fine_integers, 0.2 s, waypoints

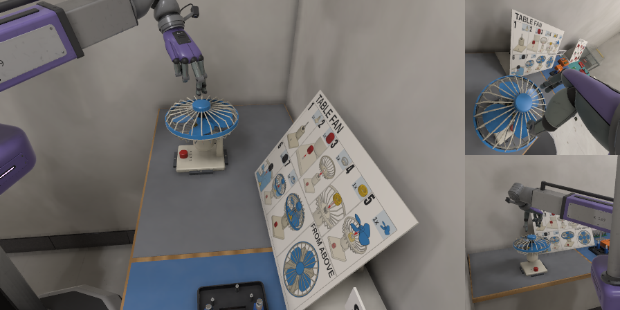R 421 474 255, 0 0 -100, 77 -64 0, 73, tips 15 2 122, 24 91 122, 7 90 123, -8 30 73, -17 31 63. Camera 718 -220 596, -21 77 -61, 96 27 1
42075,47393,25489,-28420,-13306,-6,7311,1494,237,12213,2377,9066,12247,655,9031,12263,-832,3028,7333,-1742,3070,6347

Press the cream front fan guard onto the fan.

39929,46654,27761,-28437,-13313,23,8052,1509,-27,12211,2410,9510,12205,654,9504,12305,-869,3098,7687,-1787,3230,6831
